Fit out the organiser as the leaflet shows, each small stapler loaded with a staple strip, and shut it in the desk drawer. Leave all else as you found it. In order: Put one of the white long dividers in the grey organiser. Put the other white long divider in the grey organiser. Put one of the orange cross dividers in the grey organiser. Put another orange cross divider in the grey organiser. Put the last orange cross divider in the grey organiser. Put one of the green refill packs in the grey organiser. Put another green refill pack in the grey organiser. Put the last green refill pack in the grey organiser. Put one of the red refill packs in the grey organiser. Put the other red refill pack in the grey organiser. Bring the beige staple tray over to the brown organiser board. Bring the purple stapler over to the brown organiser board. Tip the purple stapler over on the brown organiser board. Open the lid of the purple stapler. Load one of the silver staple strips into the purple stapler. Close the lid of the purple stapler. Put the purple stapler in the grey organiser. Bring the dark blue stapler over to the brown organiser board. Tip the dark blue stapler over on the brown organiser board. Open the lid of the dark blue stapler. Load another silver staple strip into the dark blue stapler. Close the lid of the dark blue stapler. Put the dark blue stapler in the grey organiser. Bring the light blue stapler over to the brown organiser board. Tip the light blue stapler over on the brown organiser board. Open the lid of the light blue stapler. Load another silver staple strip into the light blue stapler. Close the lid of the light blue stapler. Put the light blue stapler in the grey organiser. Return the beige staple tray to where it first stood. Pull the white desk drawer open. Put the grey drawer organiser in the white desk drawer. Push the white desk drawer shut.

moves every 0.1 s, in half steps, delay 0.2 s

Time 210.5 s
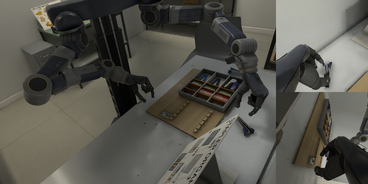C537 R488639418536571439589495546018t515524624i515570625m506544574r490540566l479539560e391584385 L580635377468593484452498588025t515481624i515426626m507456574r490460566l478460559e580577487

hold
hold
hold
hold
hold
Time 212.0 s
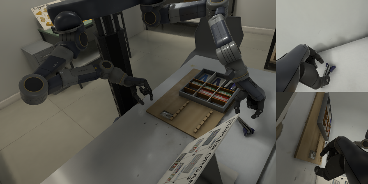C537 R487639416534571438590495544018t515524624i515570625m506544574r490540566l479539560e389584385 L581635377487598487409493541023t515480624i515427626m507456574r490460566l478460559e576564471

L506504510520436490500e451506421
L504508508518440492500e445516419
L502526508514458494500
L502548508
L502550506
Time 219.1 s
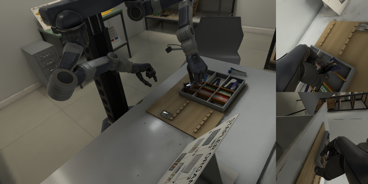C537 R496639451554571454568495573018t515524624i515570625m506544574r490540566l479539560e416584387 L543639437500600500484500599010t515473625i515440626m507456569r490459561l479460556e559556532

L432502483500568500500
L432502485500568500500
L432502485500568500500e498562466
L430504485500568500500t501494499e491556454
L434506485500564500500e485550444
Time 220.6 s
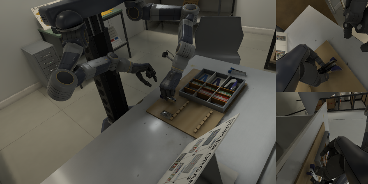C537 R496639451554571454568495573018t515524624i515570625m506544574r490540566l479539560e416584387 L513648429500600500576500565010t515472625i515439626m507456569r490459561l479460556e556581516

Rt500505500i500496500 L500510502
Ri500496500 L500518500
Rt500503500i500496500 L500516500
Rt500504499i500496499r500500499l500500499 L500510502t501496499i501504499
Rt500501500i500498500r499500500l500499500 L498504502500498500500t500499500i500501500
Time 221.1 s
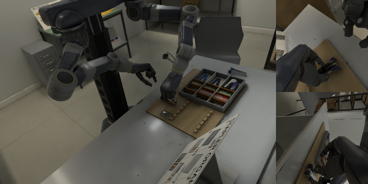C537 R496639451554571454568495573011t515529624i516566625m506544574r490540566l479539560e416584387 L514651429500600500576500565010t515472625i515439626m507456569r490459561l479460556e556583516

Rt500502499i500497499 Lt500501500i500499500
Rt500499500i499500500 Lt500502500i500498500
Rt500503500i500498500r500500499l500500499 Lt500503500i500497500
Rt500505499i500495499m500500497r500500497l501500497
Rt500498500i500501500m500499500r501500500l501500500 Lt500499500i499496500m500500501r500500501l500500501
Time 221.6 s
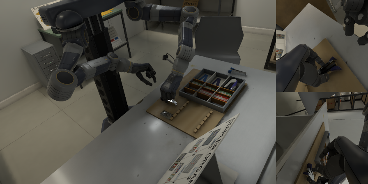C537 R496639451554571454568495573007t515531624i515563625m506544574r490540566l479539559e416584387 L513652429500600500575500566014t515475625i515437626m507456569r490459561l479460556e556583516

Rt500497501m500500501l500500501 Lt500496499i499498499m500500502r500500502l500500502
Rr500500502 L500494502i500500499m500501503r500501503
L502472504m500501503r500500502l500500502e504482502
L506452512t500498500m499500502r500500502e508472510
L525456542e515478542
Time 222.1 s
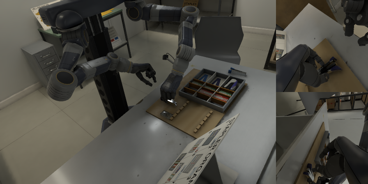C537 R496639451554571454568495573008t515530625i516563625m506544574r490540566l478539559e416584387 L514649429500600500576500566012t515472624i515435626m507457573r490460564l478460558e556582516

R502500498500500504500 L541470571m500500501l500500501e519484576
R518502482502504520500e546430493 L545482575m500500501e515490580
R538504466504506536500e578376499 L541488565500502500500e507498566
R546502461507508542500e580358513 L537490560r500500501e501498560
R540498466508508536500e566374527 L531490552e501496552
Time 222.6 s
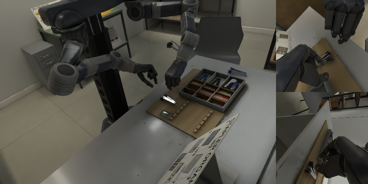C537 R499640446542578454570504571008t515530625i516563625m506544574r490540566l478539559e425569387 L523642445500600500576500565010t515471624i515435626m506457574r490459565l478461559e560577534

R532498472508508532500 L525490544e498498540
R526502472506508530500 L520490540e498496538
R528502470504506528500e549426545 L522492540
R532500468504508530500e540460533 L518494532
R536500466506508532500e530502512
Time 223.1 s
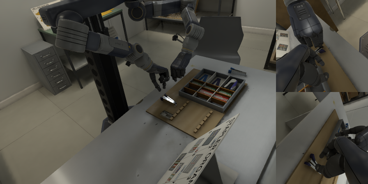C537 R508641437513589457570522567008t515530625i516563625m506544574r490540566l478539559e441540397 L531639457500600500576500565010t515471624i515435626m506457574r490459566l478460559e559576548

R534504468508508532500e528538498 L500500502
R532506468508506534500e532550496
R534512466506506536500
R538518466506508538500
R528528474506506530500
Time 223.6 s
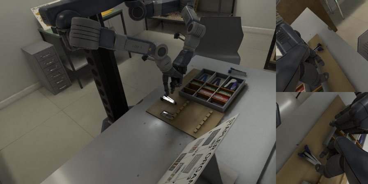C537 R518642428480591463565540564008t515530625i516563625m506544574r490540566l478539559e451548399 L532639459500600500576500565010t515471624i515435626m506457574r490459566l478460559e559575549

R512540488
R500534498
R496514500e506504504
hold
hold
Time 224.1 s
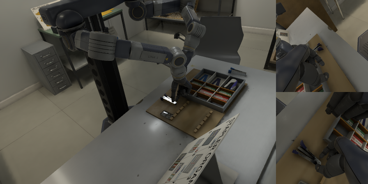C537 R521650424467588466561547564008t515530625i516563625m506544574r490540566l478539559e458558402 L532639459500600500576500565010t515471624i515435626m506457574r490459566l478460559e559576549

Lt500501500i500499500
R496498502500502500500 Lt500507500i500493500
R494498504500504500500
R496508502
R496516500
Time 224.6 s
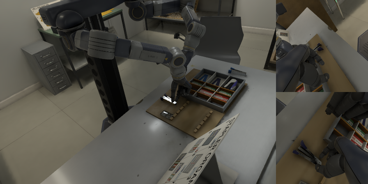C537 R521650425467588466562547563008t515530625i516563625m506544574r490540566l478539559e458557402 L532639459500600500576500565018t515476624i516430626m506456574r490459566l478460559e559576549

R494514496
R490506492502502496500
R482508486516500484500
R478510480532500470500i499501501
R476508478538500464500e389560441
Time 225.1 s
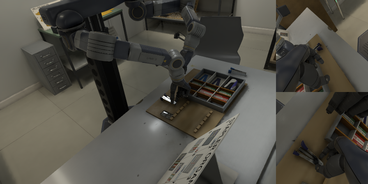C537 R520652424472591471565540565010t515528625i516563625m506544574r490540566l478539559e453560398 L532639459500600500576500565021t515478624i515428626m506456574r490459566l478460559e559576549

R478500482536500464500t501499499i499506501e395562457
R480470494518498470500t501495499i500509500e420522473
R480442510498498476500e446470487
R468456526480498472500i500504500
R456484535470498462500
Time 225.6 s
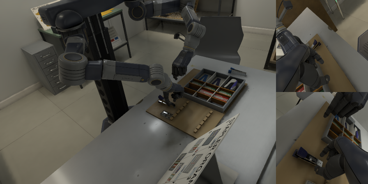C537 R515646422501600491570506571020t515523624i515572626m506544574r490540566l478539559e429566388 L532639459500600500576500565021t515478624i515428626m506456574r490459566l478460559e559576549

R458498533474498464500i500499499e490418512
R468500528486496476500
R476502526492496484500e474524492
R478502520490498484500e450570483
R480500516488498482500e438592485
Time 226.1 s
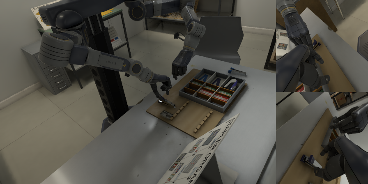C537 R507644429527592473569501572021t515522624i515572625m506544574r490540566l478539559e422554388 L532639459500600500576500565021t515478624i515428626m506456574r490459566l478460559e559576549

R480498514488498480500e440594495 L496498500e500502498
R472502520482498476500e424618509 L486500486502498502500
R462504530476498468500e402646531 L468504462506498506500
R464500530476498464500 L455506449508496508500
R480496518484498476500 L449506441510496508500
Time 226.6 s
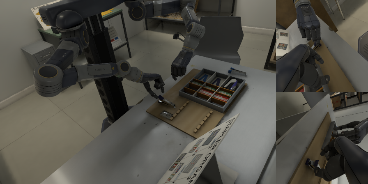C537 R501645435547579460568497573021t515522624i515572625m506544574r490540566l478539559e400585389 L529639455498600502575500566021t515478624i515428626m506456574r490459566l478460559e560576544

L447508435510496508500e495508412
L447510433508494508500e491502414
L445508433508494508500e485506416
L445506433508494510500e479512418
L449504441508496510500e475512424
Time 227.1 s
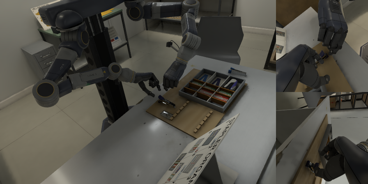C537 R499644437555570455567495574021t515522624i515572625m506544574r490540566l478539559e392596394 L514642437490599511572500569021t515478624i515428626m506456574r490459566l478460559e558578521

R498498502 L470502468504498504500
L490500492
hold
hold
hold
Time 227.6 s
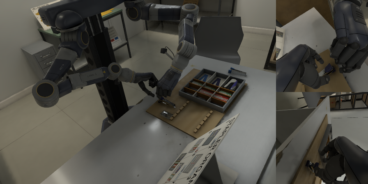C537 R498644437555570455567495574021t515522624i515572625m506544574r490540566l478539559e392596394 L507643429485598515571500571021t515478624i515428626m506456574r490459566l478460559e555579510

R500502500 L498500502
R502512492500496500500 L496504502500494500500
R506524486500490500500 L496508502500490500500
R508530482500488500500 L496510504500488500500
R508530482500490500500 L494510504498488500500
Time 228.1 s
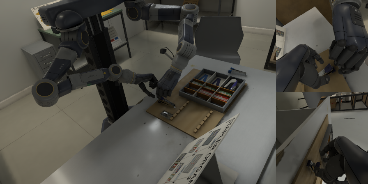C537 R499647435557570457564495577021t515522624i515572625m506544574r490540566l478539559e392594393 L507644429485598515568500573021t515478624i515428626m506456574r490459566l478460559e555579511

R508530488500494500500 L494518504
R508526494 L496526504
R506514498 L498518502
R502504500
Ri500500501
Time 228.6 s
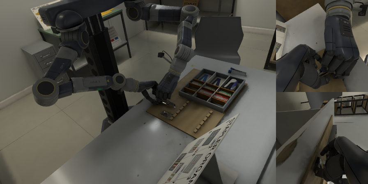C537 R502653432559570460560495580021t514522624i515572625m506544574r490540566l478539559e393593393 L506649429484598513564500577021t515478624i515428626m506456574r490459566l478460559e555582513

Rt501503501i500498501 Lt500495500i499505500
Rt501504500i500496500
Rt501504500i500494500 Lt500495500i500506500
Rt501506500i499495500 Lt500496500i501506500
Ri499495500 Lt500496500i501506500
Rt502505500i500494500 Lt500496500i500506500
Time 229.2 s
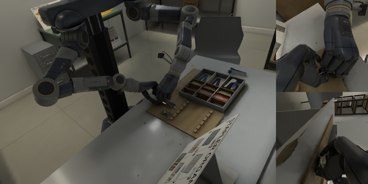C537 R502654432559570460560495580017t514524624i516568626m506544574r490540566l478539559e394593393 L506649429484598513564500577013t515473624i515434626m506457574r490459566l478460559e555582512

Rt502506500i501494500 Lt500496500
Rt502507500i500499500 Lt500498500i500504499
Rt502507499 Lt500495498i501509497m500500498r500500498l501500499
Rt502507499 Lt501491497i502512496m500500497r500500497l501500497
Rt502507499 Li502510497m500500497
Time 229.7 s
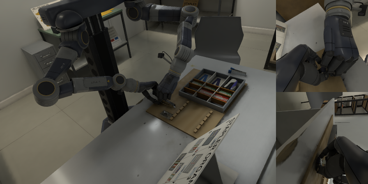C537 R502654432559570460560495580009t513530625i515563626m506544574r490540566l478539559e394593393 L506649429484598513564500577008t515470625i515438626m506457574r490459566l478460559e555582512

Rt502504499i501494498 Lt501489497i502510497m500500497r500500497l501500497
Rt502507498i501489497m500499498r500501498l501501498 Lm500500497r500500497
Rt503509497i502487496m500500497r500500497 Lm500500497l500500498
Rt502507498i501492498m500500497r500500497l501500497 Lm500500497r499500497l500500498
Rt502505499i501495499m500500497r500500497l500500498
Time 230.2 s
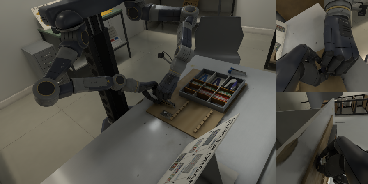C537 R502654432559570460560495580006t513532625i515562625m506544573r490540565l479539558e394593393 L506649429484598513564500577007t515469624i516439626m506456569r491460561l479460555e555582513

Rm500500497r500500497l500500498 Lm500500497r500499497l500499498
Rm500500497r500501498l500501498
Lt500490498m500500497r500499498l500499498
hold
hold
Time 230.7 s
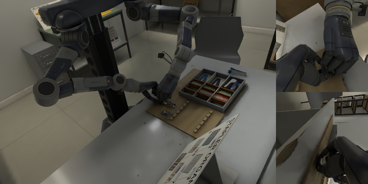C537 R502654432559570460560495580007t513532624i516563626m506544568r490541561l479540555e394594393 L506649429484598513564500577007t515469624i516439626m506456565r490459557l479459552e555582513

Lt501490497m500499499r500499499l500499499
L502500504
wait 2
Rt503506499i501492498m500500499
Rt503507498r500501499
R500500506t503508498i501490497m500500498r500501498l500500498 L502498506
R504500512498504500500t502509497i501489497m500500497r500501497 L504498512502504500500
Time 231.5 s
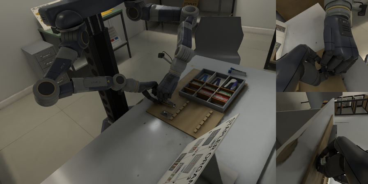C537 R502654432559570460560495580007t513532624i516563626m506544568r490541560l479540554e394593393 L506649429484598513564501577007t516469624i516438626m506455563r490458556l478458551e555582513

R508500518498506500500l500501498 L508500516502506500500
R510500520500506500500t503510497m500500497r499501498 L508500518500506500500e504496510
R508500518500506500500t503509498i502491497l500501499 L508498518500506498500
R508500518500506500500t503510498i502490497m500501499 L508498518500506498500
R506500516r500501499 L506496512
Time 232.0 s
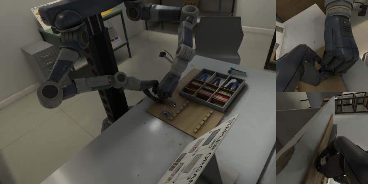C537 R504654435557570458563495577006t513532624i515562626m506544564r490543557l478541552e396601395 L508649432484598514567500574007t516469624i516438626m506455563r490458556l478458551e556581515

L504490504500502500500
Ri501490497 L504484500
L506478496
L508474492
L512472488
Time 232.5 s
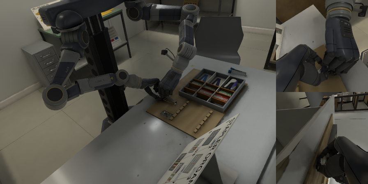C537 R505654437556570456565495576007t513532624i515562626m506545563r490543556l478542551e397603396 L509646434485598514569500572007t516469624i516439626m506455563r490458556l478458551e556580516

L518470484498500498500
L522470480494500492500e500478490
L528474474490500488500e500476492
L532482470488500486500e498486490
L534490468488500486500e498490492
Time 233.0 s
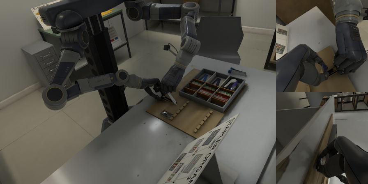C537 R505654437556570456565495576007t513532624i515562625m506545563r490543556l478542551e397603396 L514639429489599511569499572007t516469624i516439626m506455563r490458556l478458551e556576514

L536500468488500486500e496498488
L534510470488500488500e496504492
L532520472486500488500
L526526476488500486500
L522530480488500488500
